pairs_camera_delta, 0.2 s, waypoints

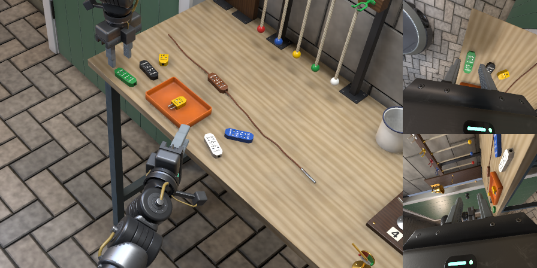R -39 6 1389, 31 -70 65, -7 66 75, 34. L -208 -196 1622, -7 66 75, 69 -51 52, 42. Camera 1163, 7 -66 -75

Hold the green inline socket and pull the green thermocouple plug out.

R: position x=+0 y=+0 z=+0 rotation rx=+0.1 ry=-0.3 rz=-0.4 | L: position x=-1 y=+15 z=+18 rotation rx=-0.1 ry=+0.0 rz=+0.2
